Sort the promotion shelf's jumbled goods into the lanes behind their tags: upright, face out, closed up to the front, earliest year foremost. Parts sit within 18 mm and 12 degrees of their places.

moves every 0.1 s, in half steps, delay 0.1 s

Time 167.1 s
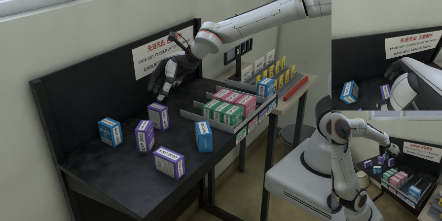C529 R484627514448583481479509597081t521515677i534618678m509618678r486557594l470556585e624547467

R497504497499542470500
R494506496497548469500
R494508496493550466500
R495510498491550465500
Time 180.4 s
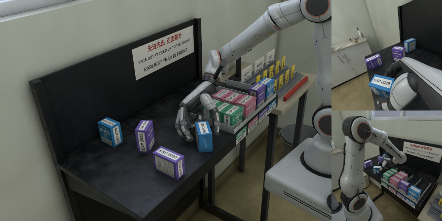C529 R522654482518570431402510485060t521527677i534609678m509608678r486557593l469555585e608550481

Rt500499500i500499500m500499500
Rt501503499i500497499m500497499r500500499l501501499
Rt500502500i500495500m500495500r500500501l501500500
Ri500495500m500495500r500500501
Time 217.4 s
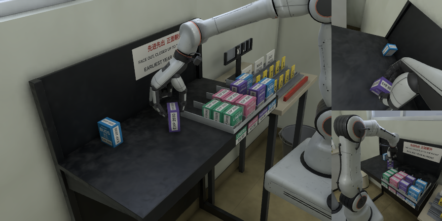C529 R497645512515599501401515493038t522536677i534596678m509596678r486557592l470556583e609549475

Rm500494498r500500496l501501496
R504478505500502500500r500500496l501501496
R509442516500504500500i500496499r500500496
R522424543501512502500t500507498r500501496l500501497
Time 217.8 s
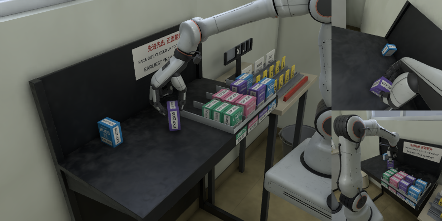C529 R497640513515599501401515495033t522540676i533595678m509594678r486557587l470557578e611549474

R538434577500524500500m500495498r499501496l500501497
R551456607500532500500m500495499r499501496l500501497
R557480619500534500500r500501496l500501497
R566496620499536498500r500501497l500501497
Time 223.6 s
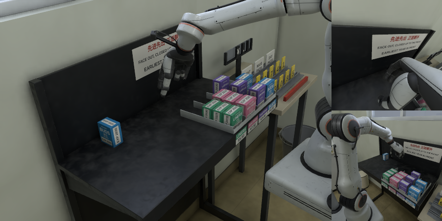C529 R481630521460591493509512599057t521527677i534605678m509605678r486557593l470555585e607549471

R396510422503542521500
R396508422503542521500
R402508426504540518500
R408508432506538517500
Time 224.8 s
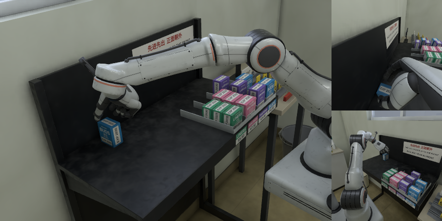C529 R440634494445579528558512580057t521527677i534605678m509605678r486557593l470555585e562574459

R503500501t500499500i500502500m500502500
R503528501t500493500i500507500m500508500
R502560504i500508500
R502566504
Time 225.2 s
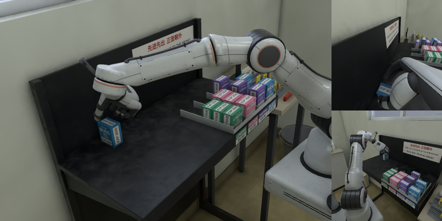C529 R440638494445579528558512580066t521523677i534610678m509610678r486557593l470555585e561575459

R503550503t500498500
R504524500
R503508501498500501500
R502498499
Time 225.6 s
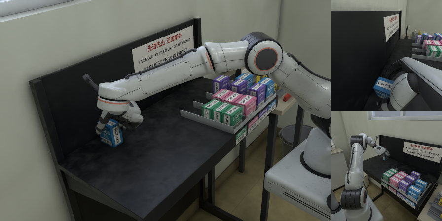C529 R440647494445579529558512580072t521520677i534613678m509613678r486557593l470555585e560576459

hold
hold
hold
R504496500
hold
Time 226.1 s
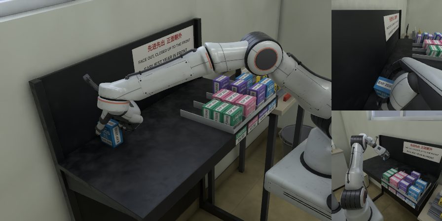C529 R440647494445579528558512580072t521520677i534613678m509613678r486557593l470555585e560576459

R503496501
R503496501
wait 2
Rt500505500i500496500m500495500
Rt500511500i500490500m500489500
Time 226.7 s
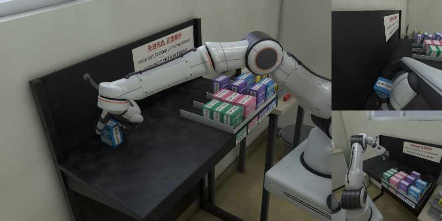C529 R440647494445579528558512580070t521521677i534612678m509612678r486557593l470555585e560576459

Rt500512500i500488500m500488500
Rt500511500i500488500m500489500
Rt500503500i500496500m500494500
Rt500503500i500496500m500496500
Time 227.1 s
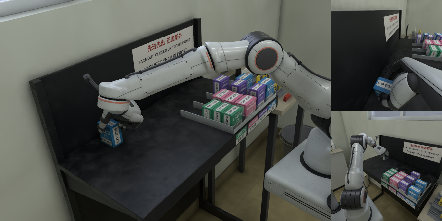C529 R440647494445579528558512580044t521533677i534599678m509598678r486557593l470555585e560576459

Rt500500499i500499500m500498499
Rt500505499i499497500m500497499r500500499l500500499
Rt500509498i499495499m499495498r500500496l501500496
Rt501511498i499495499m499494498r500500496
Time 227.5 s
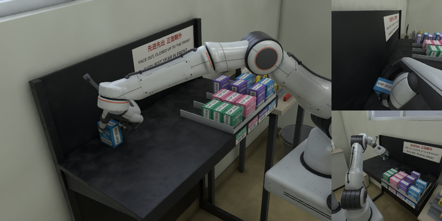C529 R440647494445579528558512580041t521535676i533597678m509596678r486557592l470555583e560576459

R510486507497498497500r500500496l501501496
R525458521491494491500i500496499r500500496l501501496
R548438542481488482500r500501496
R573444568469482470500r500501496l500501497
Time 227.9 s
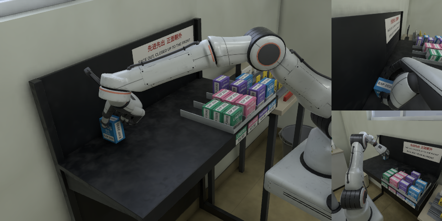C529 R445641498450584520556514582035t522538676i533595677m508594677r486557586l470556578e565571463

R590458586461478463500t500507499r500501496l500501497
R596470590460476461500r500501496l500501497
R597474588462472465500m500496499l500501497
R597476588462470474500t501506499r499502498l500501497
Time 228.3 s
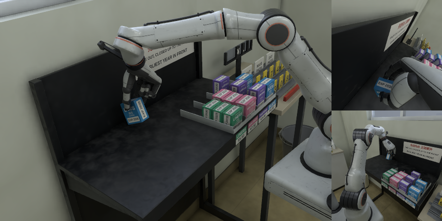C529 R466634515474596486545525586034t521539676i534595677m508594677r486559581l469558574e574564476

R601478590462468484500t501505499r499502498l500501498
R602480590462464493500t500504499i500498500l500501499
R603480587462464500500t500503499m500497499
R603480587464464503500t500502500r500501501l501500501
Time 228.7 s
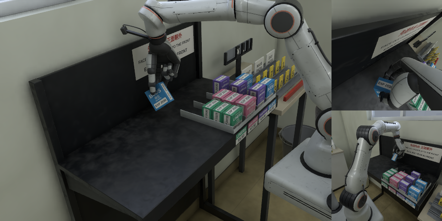C529 R488630532487588454525548584035t521538676i534595678m509594677r486560580l469559572e585559487

R603480587469462510500r500500501l501499502
R604480584477462517500i500499500r500500502
R606480583483462525500t500503500m500498500r500499502l501499502
R607480581486462533500t500502500r500499503l501499502
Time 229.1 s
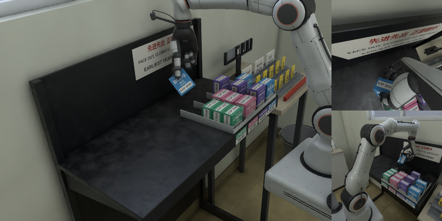C529 R510625550493575435494565576036t521537676i534595678m509594678r486560582l469558574e596557495

R607480581491462537500t500501500r500499503l501499503
R606478579498460538500r500499504l501499503
R606476577509460538500r500499504l501499503
R604476573520464539500t500501500r500499503l501499503
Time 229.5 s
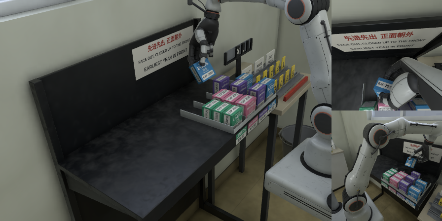C529 R532620567492571430454559566037t521537677i534595678m509594678r486558587l470557578e607556501

R607476570529468544500r500499503l500499503
R609476571531470548500
R604490569526474547500r500500502l500500502
R582524555517482538500
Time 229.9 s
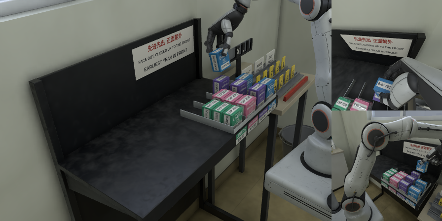C529 R554616584479580443425524561037t521536677i534595678m509594678r486558590l469556582e618555502

R557540538510488526500r500500502
R525526515503494512500l501500501
hold
hold
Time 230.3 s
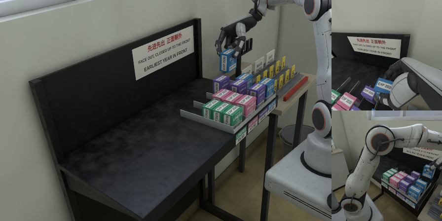C529 R561622589472579445419511558037t521536677i534595678m509594678r486558592l470556583e621557507

hold
hold
hold
R498500496
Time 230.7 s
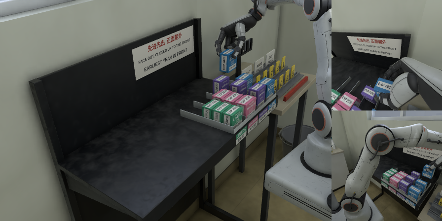C529 R560622589473579445419512558037t521536677i534595678m509594678r486558592l470556583e621557507

R498500495
hold
hold
hold
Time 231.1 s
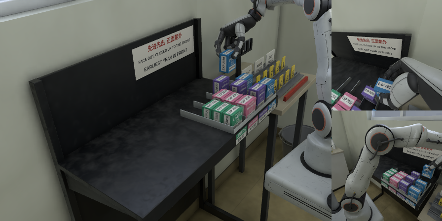C529 R560622589473579445419512558037t521536677i534595678m509594678r486558592l470556583e620557506

R500524496497502499500
R499552494
R498568496
R499568498
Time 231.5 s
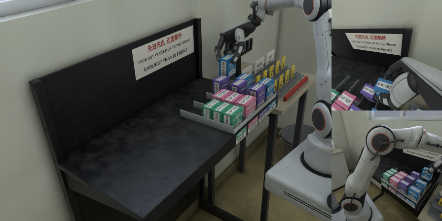C529 R560631588473578444420513558037t521536677i534595678m509594678r486558592l470556583e620558508

R501568497
R501564497
R502546499
R501526497
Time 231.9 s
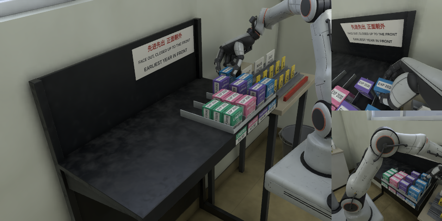C529 R560645588472578444420513558037t521536677i534595678m509594678r486558592l470556583e620559511

R503512497
R501502497
hold
hold
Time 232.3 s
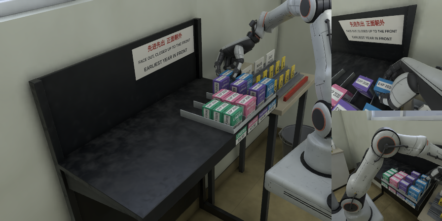C529 R560646588473579445420513558037t521536677i534595678m509594678r486558592l470556583e620560511

Rt500501500i500500501m500499500
Rt500498500i500503501m500502500r500500501l500500501
Rt500494500i500509500m500508500
Rt500490500i500512500m500512500r500500502l500500501
Rm500510500
hold
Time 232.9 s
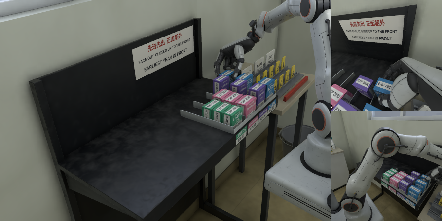C529 R560646588473579445420513558055t521528677i534605678m509604678r486558594l470556584e620559511

hold
hold
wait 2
R501496497500500496500
R497486497503492479500
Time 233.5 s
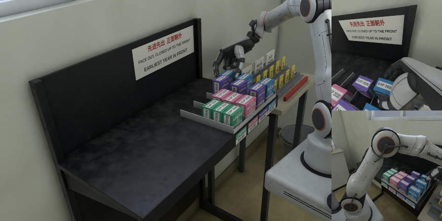C529 R560646588473579445420513558060t521525677i534607679m509607678r486558594l470556584e619559511

R490474498506482460500
R483470501506478447500
R479476503509478437500
R477494504508482430500
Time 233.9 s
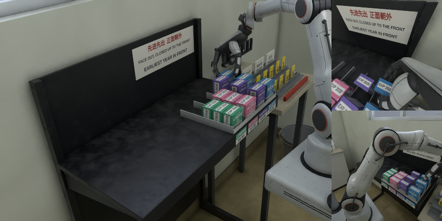C529 R559642589505584446421536550061t521525677i534607679m509607678r486558594l470556584e611561513

R476510505508486430500
R477518504505490438500
R485516500504494450500
R504510489504496470500
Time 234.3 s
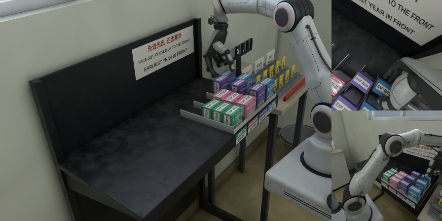C529 R557644590547574452442567546061t521525677i534607679m509607678r486558594l470556584e597570519

R522502477501498488500
R533496472
R531498472
R530500473
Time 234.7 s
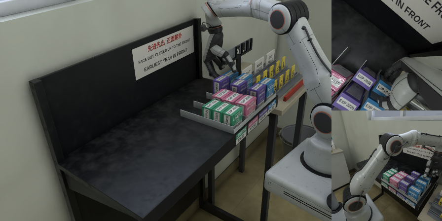C529 R562645586554570453448572546061t521525677i534607679m509607678r486558594l470556584e599565514

R530498473
R530498473
R531498472
R531498472
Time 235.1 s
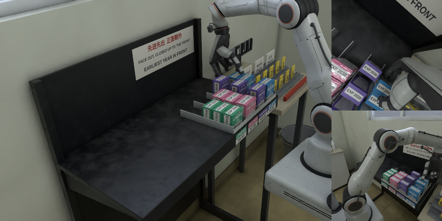C529 R568645580554570453447572546061t521525677i534607679m509608678r486558594l470556584e603560508

R531498472
R530498473
R527498477
R518498485
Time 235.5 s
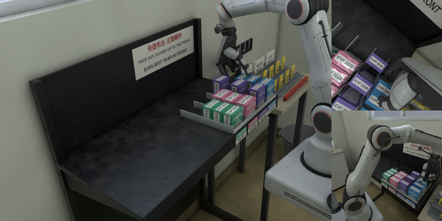C529 R574645575554570453447571546061t521525677i534607679m509608678r486558594l470556584e607557502

hold
hold
hold
hold
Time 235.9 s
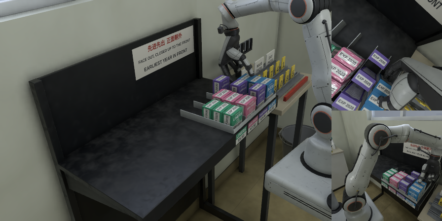C529 R576645574554570453447572546061t521525677i534607679m509608678r486558594l470556584e608556502

hold
R504498498
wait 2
R502498499
Ri500500499
hold
R498492501t500496500i500504500m500504500
R490484507t500491499i500510500m500510499
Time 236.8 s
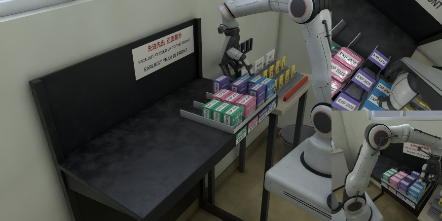C529 R576644574554570453447572546063t521524677i534608678m509609678r486558594l470556584e608556502

R482476524t500490499i500510500m500510499
R473470547t500494500i500506500m500506500
R457472566502500499500
R439486574
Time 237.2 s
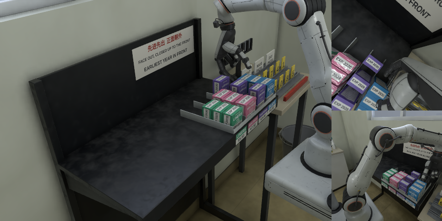C529 R569638583554570454447571547082t521515677i534618678m509618678r486558594l470556584e603562510

R420496547508500498500
R409500498514500498500
R418496441519498498500
R449498402519498498500
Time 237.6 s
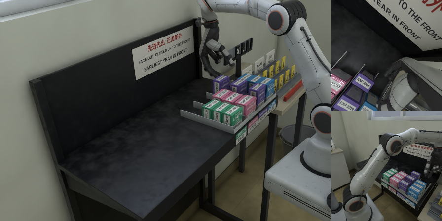C529 R552638585556573460449568552082t521515677i534618678m509618678r486558594l470556584e595566512

R477510401515498500500
R491528423510498502500
R505532449505500502500
R520518462
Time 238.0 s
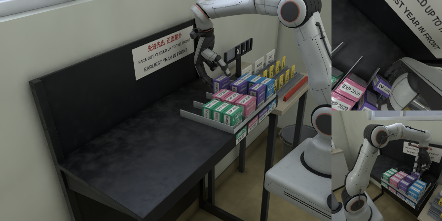C529 R549643568557575467448564557082t521515677i534618678m509618678r486558594l470556584e600557497

R532502468
R535498471
R535498471
R535498471
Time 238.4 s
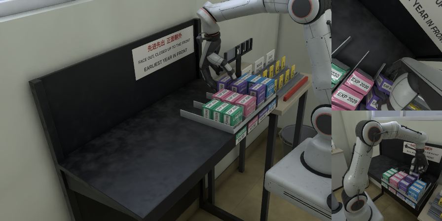C529 R556644562556576467448563557082t521515677i534618678m509618678r486558594l470556584e606553491

R535498471
R534498469
R535498471
R535498471
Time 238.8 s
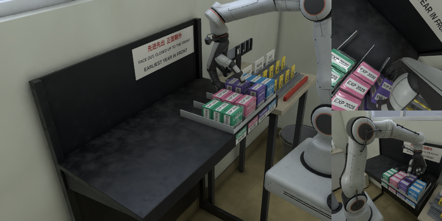C529 R563644556556576467448563557082t521515677i534618678m509618678r486558594l470556584e611550484

R525498478
R513498490499500498500
hold
hold
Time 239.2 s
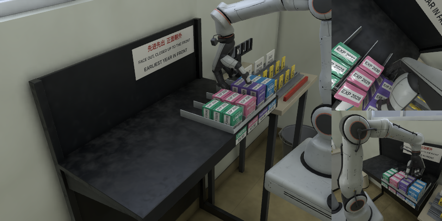C529 R566644553556576467448564557082t521515677i534618678m509618678r486558594l470556584e614549481

hold
R494490505t500495500i500504500m500505500
R489474509t500489500i500511500m500510500
R491444509t500485500i500515500m500515500
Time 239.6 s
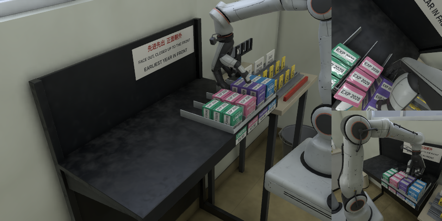C529 R565642554557575467449564557092t521510677i534624678m509624678r486558594l470556584e613549482

R500414500t500486500i500514500m500513500
R511388491500500504500m500508500
R526382479500500509500i500503500
R549390462501498517500
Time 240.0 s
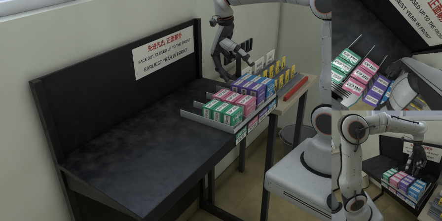C529 R566620553554578467446562557120t521496677i534637678m509637678r486558594l470556584e617548477

R570412446500498524500
R577446438499500527500
R569478444500500524500
R541496466500500515500
